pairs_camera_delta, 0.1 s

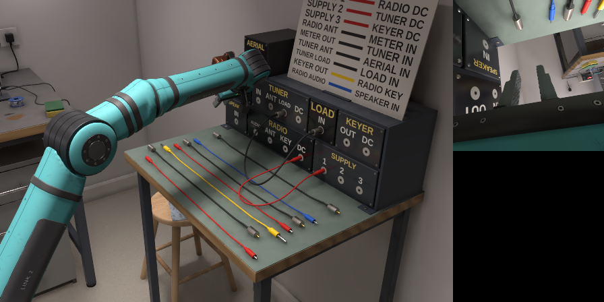R -17 -156 1529, -40 34 85, -83 26 -49, 27. Camera 688, -1 -89 -45

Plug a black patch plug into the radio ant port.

position x=-1 y=+6 z=+7 rotation rx=-0.1 ry=+0.0 rz=+0.0
